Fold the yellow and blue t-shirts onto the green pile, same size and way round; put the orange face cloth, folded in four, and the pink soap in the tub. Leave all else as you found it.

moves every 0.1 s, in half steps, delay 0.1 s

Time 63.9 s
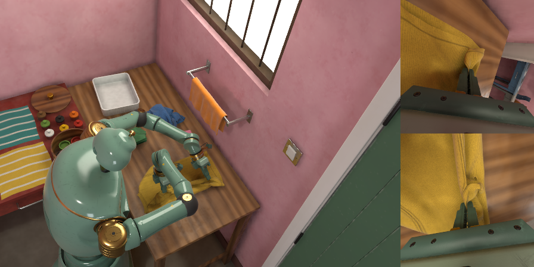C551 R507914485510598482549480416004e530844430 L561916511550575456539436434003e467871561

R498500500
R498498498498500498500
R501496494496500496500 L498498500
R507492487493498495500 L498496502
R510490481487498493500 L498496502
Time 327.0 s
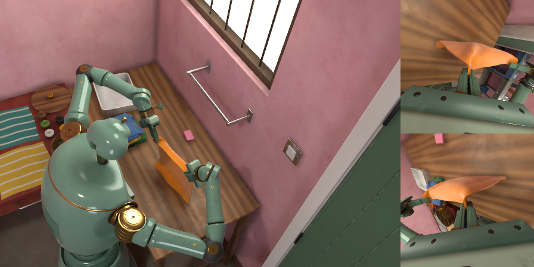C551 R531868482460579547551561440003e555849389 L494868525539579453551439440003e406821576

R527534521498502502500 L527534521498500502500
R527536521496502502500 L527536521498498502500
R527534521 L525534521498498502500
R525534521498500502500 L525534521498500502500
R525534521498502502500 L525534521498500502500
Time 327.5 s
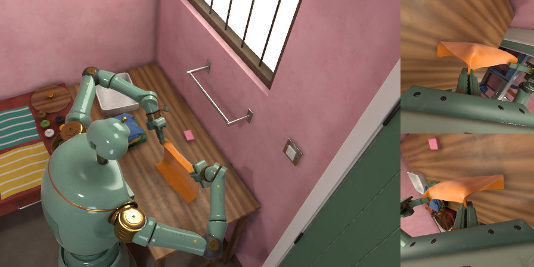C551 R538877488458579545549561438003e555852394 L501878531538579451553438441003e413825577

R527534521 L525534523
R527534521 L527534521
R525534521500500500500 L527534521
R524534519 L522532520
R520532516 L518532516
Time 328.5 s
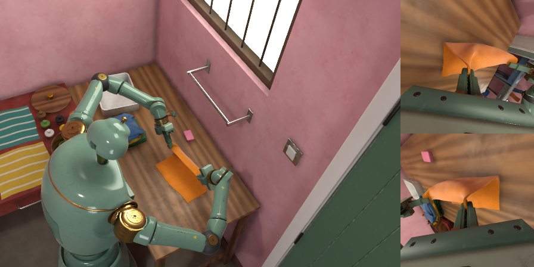C551 R545894494461579548552561440003e554859396 L509894537541579454550439439003e418832577

R469518473509500491500 L467518475507500489500e472494503
R473516477505500493500 L473514477505500491500e476498503
R480512484504500496500 L480512484504500496500
R489504491 L489506491
L496502496
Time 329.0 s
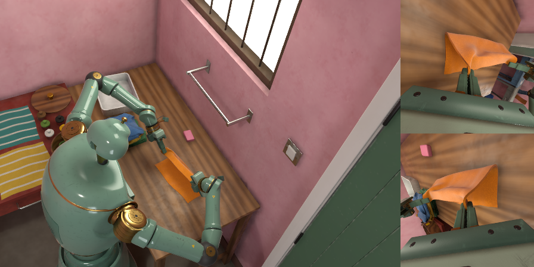C551 R539898489467578552556561444003e552862388 L502898532546578459546439436003e413831578

hold
hold
hold
hold
hold
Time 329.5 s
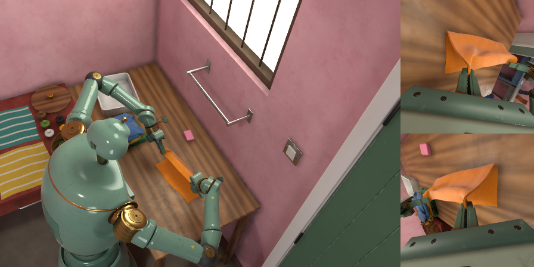C551 R539898488467578552556561444003e552862388 L502898532546578458546439436003e413831578

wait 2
R500500500 L500498500
R506498503 L506498503
R515496508498500500500 L513494509498500502500
R524492515496500502500 L524492515496500504500
R530490521494500505500 L532490519496500504500
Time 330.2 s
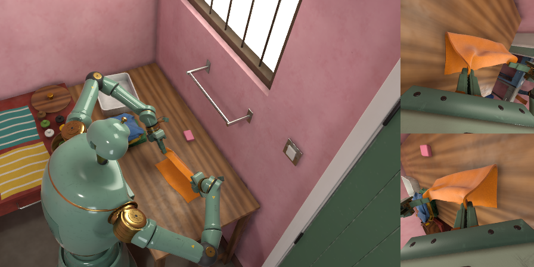C551 R541898490466579552556561443003e552861391 L504898533545578458547439436003e415832578

R533490523494500505500 L534490520496500504500
R533492523496502504500 L534488520496500504500
R535496522496502504500 L534494520496500504500
R535498522496500504500 L534498520496500504500
R532502519496500502500 L532502519496500504500
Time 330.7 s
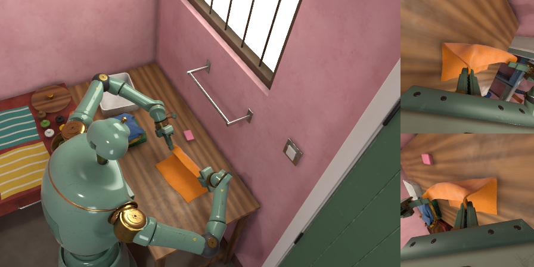C551 R550896496462579549552561441003e554859400 L513896539542579455549439438003e424833576

R528504515496502502500 L528504515
R515504504500502500500 L514504502
R499502492502500498500 L499502494502498498500
R482502482504500496500 L484502482504498496500
R473502475505500493500 L473502475505500493500
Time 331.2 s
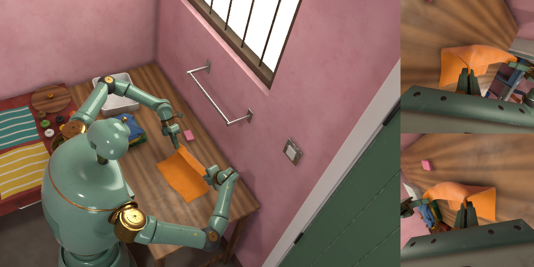C551 R554897497462579548552561441003e554859401 L518897540541579454550439439003e426834576

R471506471505500493500 L469506473505500493500
R471510471505500493500 L467510474505500493500
R469514473506500495500 L467514475506500495500e476492505
R469516475506500495500 L469516475506500495500e484492502
R471520477506500495500 L473520477506500495500e488498501
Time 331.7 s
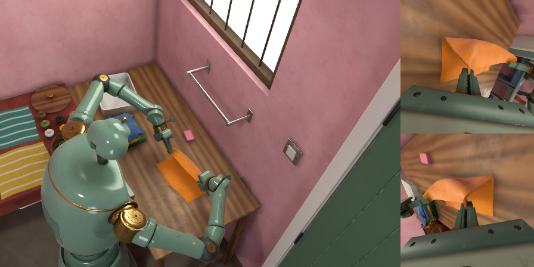C551 R546900490467579552555561443003e552863390 L510900534546579459546439436003e420832577

R473524479503500494500 L473524479503500494500e488502501
R475528479503500494500 L474528481503500494500e490506501
R478528480504500496500 L478528482504500496500
R482524484504498498500 L482524484504500496500
R487518489502498498500 L487516487
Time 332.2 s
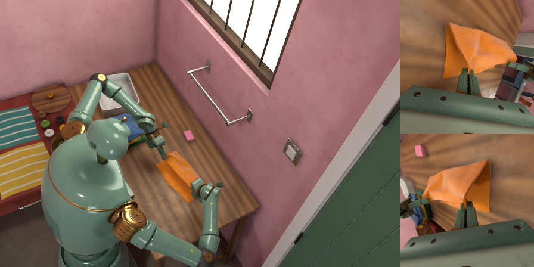C551 R540907485471578555558560446003e549866382 L503907528549578461544439433003e418834577

R493508495502500498500 L491508495502500498500
hold
hold
hold
hold
hold
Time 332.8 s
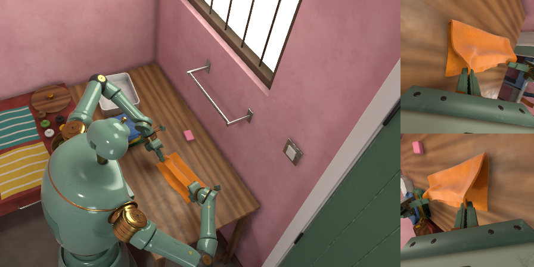C551 R539909484471578556559560446003e549866381 L502909527550578462543439433003e417834577

R493510495 L496510496500504500500
R487522489500502500500 L493520493
R485528488500504500500 L491526493500504500500
R485528490 L491528493500504500500
R487528489 L491528493
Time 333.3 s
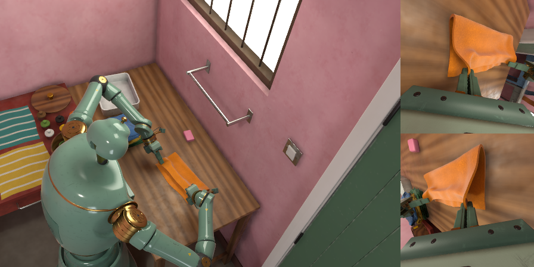C551 R536914482472578556558561445003e547868379 L501914526549578460541439432003e418837577

R491528491 L491528493
R495518494 L496516496
R498506498 L498504498
hold
hold
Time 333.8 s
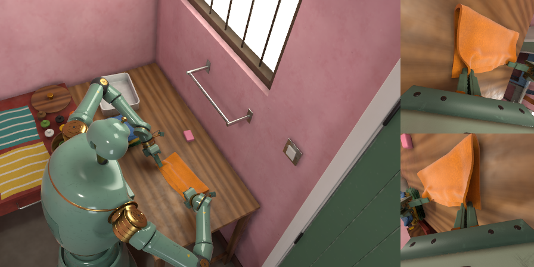C551 R535918481472578556558560445003e546870378 L499918525549578460541440432003e418839577

R500498500500500500515 L500500500500500500515
hold
hold
hold
R498500498
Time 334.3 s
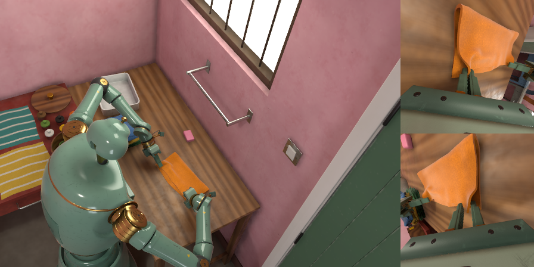C551 R535918481472578556558560445018e546870378 L499918525549578460541439432003e418840577

hold
hold
R500498500
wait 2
R500498498 L498498500
R503498492 L493498507
R510494485500502500500 L487494513
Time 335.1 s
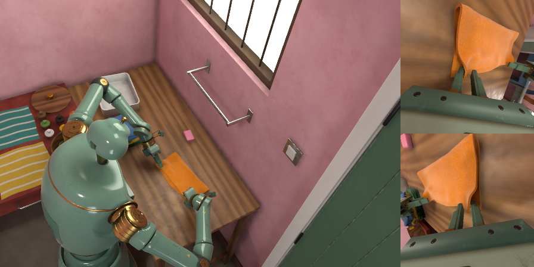C551 R535918481472578556558560445018e546869377 L499918525549578460541439432018e418839577

R515488476 L480488520
R519482472 L477482525
R519476474 L479476525e458496503
R520470478 L484472520502500500500
R518466482496500498500 L492468517504500502500
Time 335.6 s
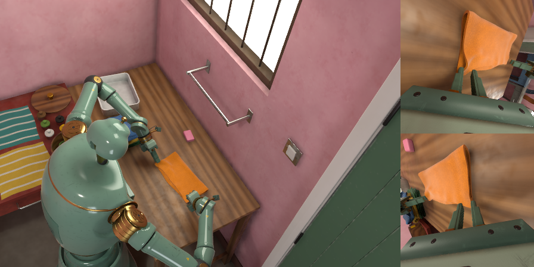C551 R539914475473578557557560445018e546865371 L494914531549578461541439432018e408838578

R517464486492502497500 L497464512505498506500
R515462492490502497500 L505462506507498509500
R516460496489502495500 L508460503507498509500
R514458498489502495500 L510458503507498509500
R512460499489500495500 L510460501507498509500
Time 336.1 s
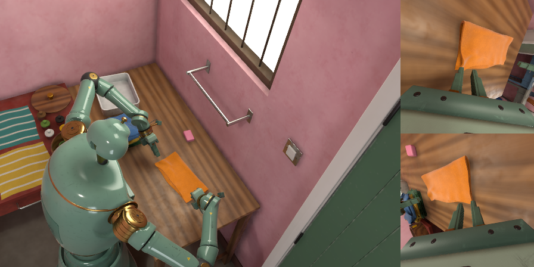C551 R544904472476583551558554440018e548859373 L495904533545582465545446429018e409831578

R510466499492500497500 L508468499507500507500
R508476499494500499500 L506476499505500506500
R504488500 L502486502
hold
hold
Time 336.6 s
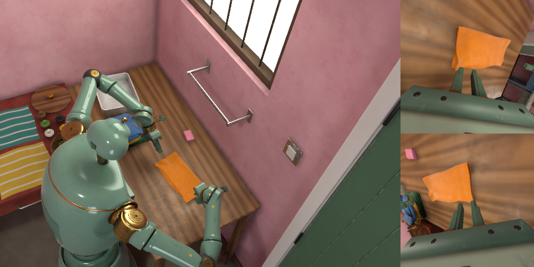C551 R546897472478586546559550437018e550857375 L497897533541586469548451428018e411827577

hold
R498498498501494494524 L508498497502500502524
R496498498501486490500 L516498496
R496498498500478486500 L526496495504498502500
R496498500500472482500 L532498494504498504500
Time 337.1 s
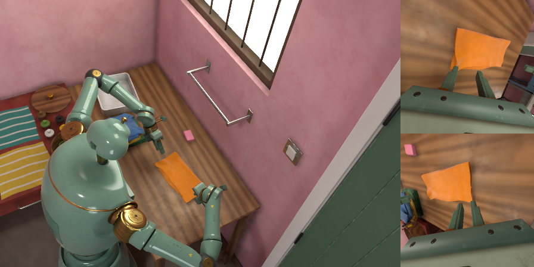C551 R545897472479587545568546443018e550856376 L500897533540587470549452427042e416826577

R494496501500470480500 L536496494506498503500
R494496499500470480500 L535496492506498503500
R494494499502468478500 L535496492506498503500
R494496499502468478500 L536496494506498503500e549484485
R494496501500470480500 L536496494506498503500
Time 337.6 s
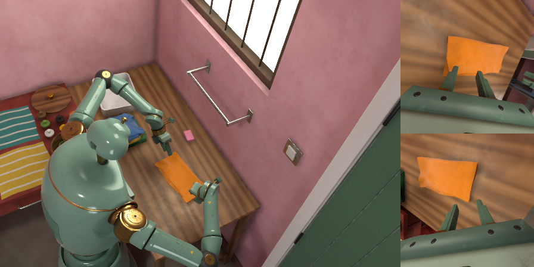C551 R544896472484590540589531466042e552853378 L509897531537590476552458426042e428823574

R494496501500470480500 L536496494506498503500
R496498498500468480500 L536496494506498503500
R496496498502468480500 L535496492506498503500
R494496501502470480500 L535496492506498503500
R494496501500470478500 L536496494506498503500
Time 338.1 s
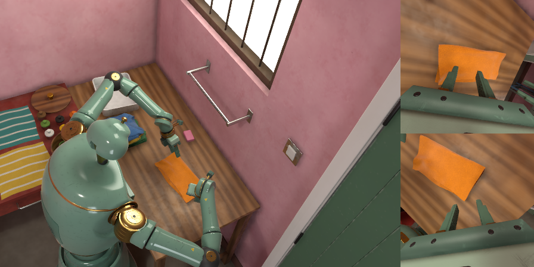C551 R543896472490592537599514493042e553851380 L519896530534592481555464424042e440821569

R494496501500468478500 L536496494506498503500
R494494501502468480500 L536496494506498503500
R494496501502470480500 L535494492506500503500
R496496500500470480500 L535494492506500503500
R494496501500468480500 L536496494506498503500
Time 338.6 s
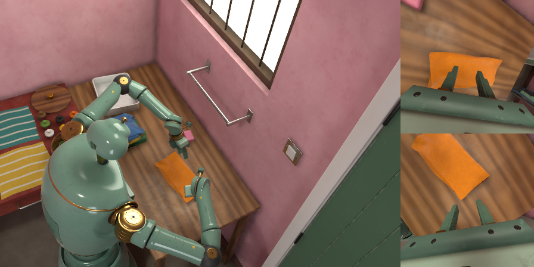C551 R542895472498594535597494522042e554848381 L529895528530594486557471423042e450820563

R496496500500468480500 L536496494506498503500
R496494500502470478500 L535496492506498503500
R494496501502470480500 L533496492506498503500
R494496501500468480500 L533496492506498503500
R494498501500468480500 L533498490
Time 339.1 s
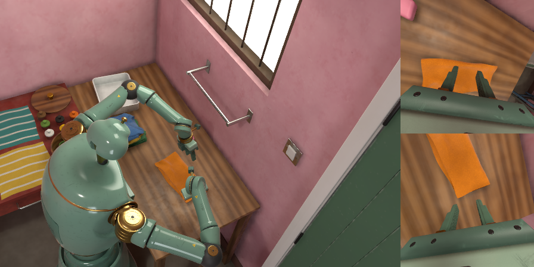C551 R541894473505593536584476548042e554846382 L538894527527596492559477423042e460819556

R494500501500470480500 L529502487506498503500
R496504502498468482500 L522506483506498503500
R496510502494468483500 L518508480506500503500
R496512502494468483500 L513512476506500503500
R494514501492466485500 L511514475506500503500
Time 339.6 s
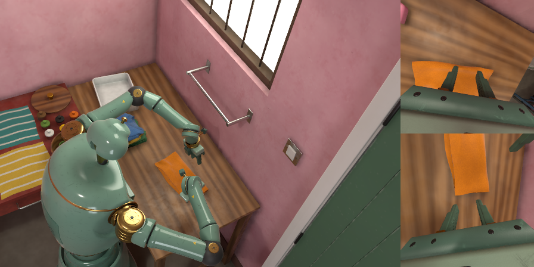C551 R540896473510593536561466571042e555845384 L544896522523597497560483422042e468821548

R494516501492466485500e504488514 L509514473506500503500
R494516503494468483500 L509516473506500503500
R494514503494468483500 L509516473506500503500
R494514501492468485500 L509516473506500503500
R496514502492468485500 L511514473504500504500
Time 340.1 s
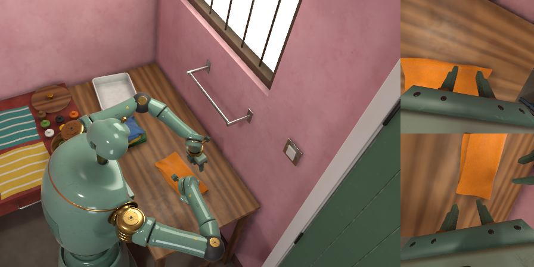C551 R539900474513593533531464588042e556843388 L547901515520598503561490421042e474823539

R496516502492468485500 L509514473504500504500
R494516503494466483500 L509514473506500503500
R494516501494466483500 L509516473507500505500
R496514500492468485500 L509516471507500505500
R496514502492468485500 L511514471506500503500
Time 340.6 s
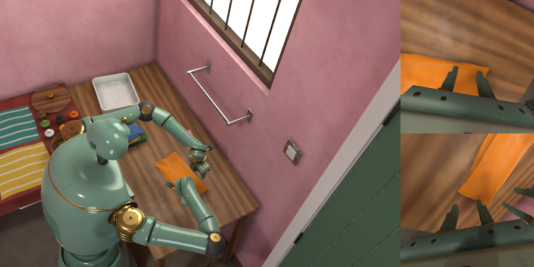C551 R538905474517593532498468595042e556842391 L550905508515599508561497421042e480826530

R494514505494466483500 L511514473506500503500
R494516503494466483500 L509514473506500503500
R494516503492468485500 L509516473504500504500
R494514503492468485500 L511514473504500504500e514528462
R496514502492468485500 L511514471506500503500e510534463
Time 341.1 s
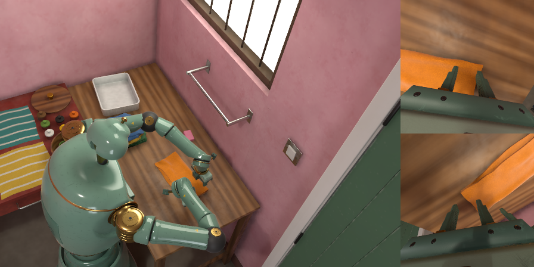C551 R537909475521592532465477591042e557841395 L553909501511599512561503421042e484831519

R496514502494468483500 L511514471506500503500e510536461
R494514503494468485500 L509514471506500503500e507536459
R494512503494474487500 L508512477e508532465
R496508500495482491500 L506508485504500502500e503524472
R498504500497490494500 L503504494e502514484
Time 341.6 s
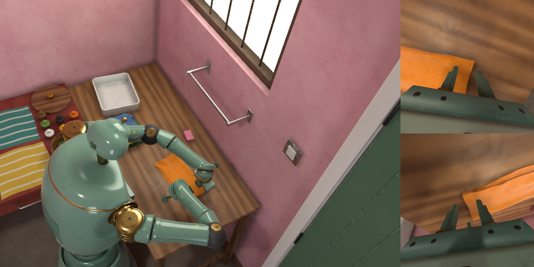C551 R536913476525591532441488580042e557840399 L555913495508598517561509421042e486840509

Le500504496
hold
hold
R498500500 L498500500
R499512508 L496514502
R500524516 L497528506
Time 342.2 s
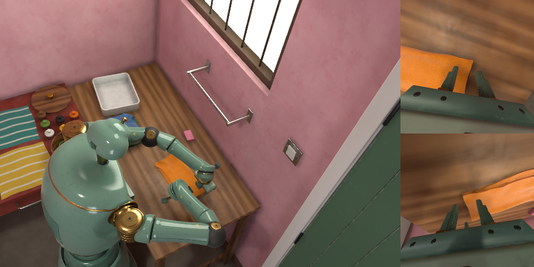C551 R536913476525591533440488579042e557840400 L556914494508598518561509421042e486841509

R500526520 L497530508
R500522516 L497524506
R501512508 L498516502
R500506502 L498508500
R500504502 L500504500
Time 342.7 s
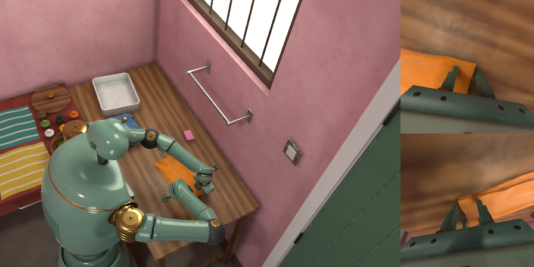C551 R536919480525591532440488579042e557844404 L555920496508598518561509421042e486845509

L500504502
R500502500 L500504500
R500502500 L500504500
R500504502
hold
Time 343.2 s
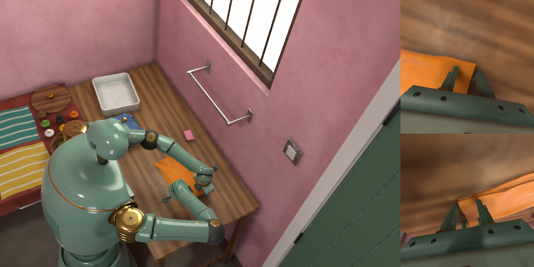C551 R536920480525591532440488579042e557844404 L555921496508598518561509421042e486846508

R500502502
R500502500
R500504500 L500504500
hold
R502502502
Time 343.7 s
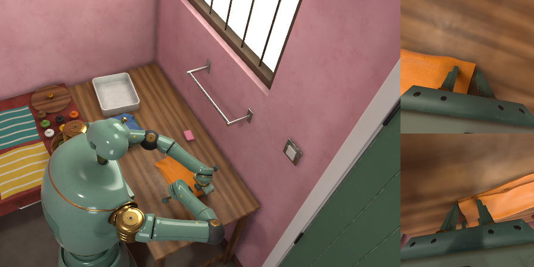C551 R536921480525591533440488579042e557845404 L555921496508598518561509421042e486846508

hold
hold
R500500500500500500460 L500504500498500500460
R496500504500500500460 L496502504498500500460
R495500507500500500490 L495502507500500498467
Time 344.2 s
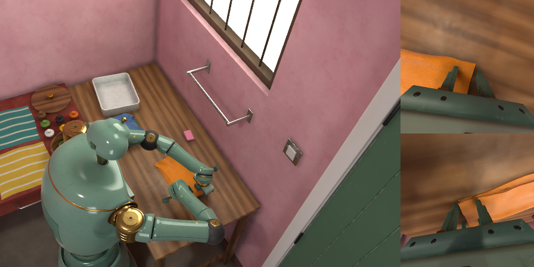C551 R537921481525591533440488579011e557845405 L555921496508598518561509421019e486845509

R493504509500500500495 L495506509
R493502509 L493504511500500500500
R493502509 L491504513
R493502509 L493504511
L495504507
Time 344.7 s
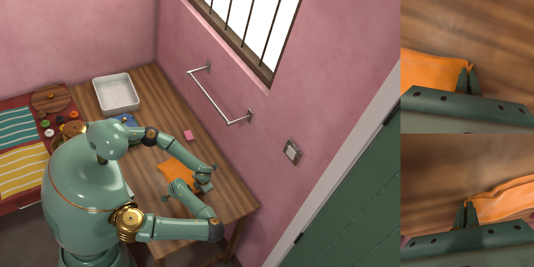C551 R535921483525591533440488579005e556845407 L553920498508598517561509421006e485844513

R494502503 L495504507
R496504502
hold
hold
hold
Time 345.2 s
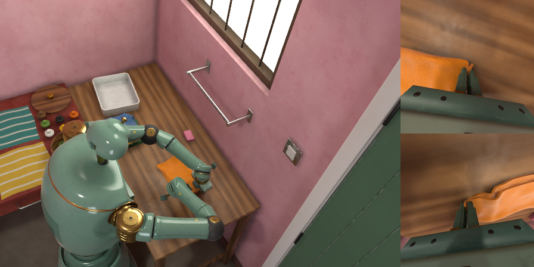C551 R535921484525591533440488579005e556845408 L553920499508598518561509421006e485844514

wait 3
R496494502498500502500 L496494504
R493484507 L495484507498500498500
R491470511498498500500 L493470511
R489458511498498500500 L489460513496500498500
R487456513496500500500 L487456513496500496500
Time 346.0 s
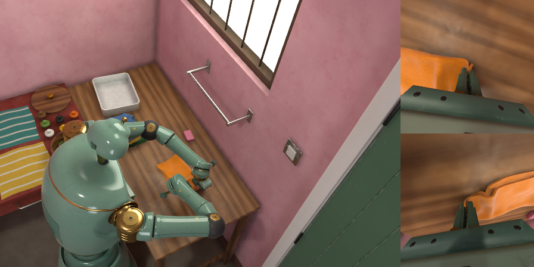C551 R533915486524591532439489579005e557842410 L552915501510598516561507421006e484839520

R486458518 L486458518496500496500
R484460520498500498500 L484460522494500497500
R482462520498500498500 L482462522494500497500
R480464522496500498500 L481466524493500495500
R479468525 L481466526493500495500
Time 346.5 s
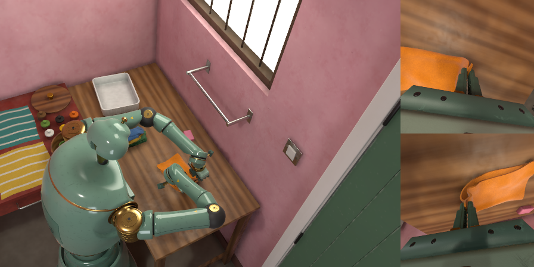C551 R529905491526592529439492579005e555834418 L547905506514598511561500421006e479830532

R477470529498500498500 L479470528491500495500
R475474529498500498500 L477474529491500495500
R475478531498500498500 L475480533493500495500
R473482531498500498500 L474482535493500495500
R472486533498500498500 L474484535491498495500
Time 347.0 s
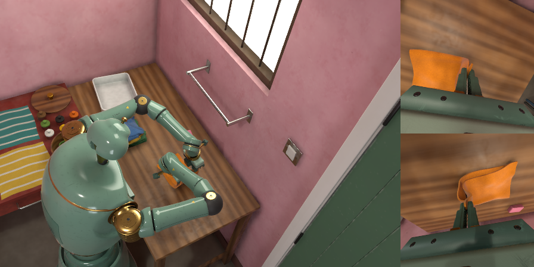C551 R523898499527592527439494579005e552830429 L541899514518598505561492421006e471826545

R472488533498500498500 L474488535491498495500
R472492533498500498500 L474492535493500495500
R472496533 L474496535493500495500
R472502533 L472502535493500495500
R472508533 L472508535494500497500
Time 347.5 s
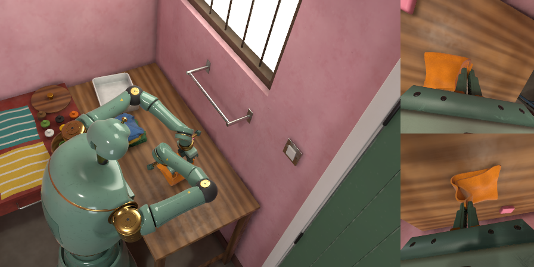C551 R516897508528592526439496579005e546829441 L534897523523597499560485422005e460826557

R472512533 L474514535494500497500
R471516531 L474516535493500495500
R473520531 L475520533495500494500
R475524529e477526533 L477524531496500496500
R477528527 L479528528496500496500
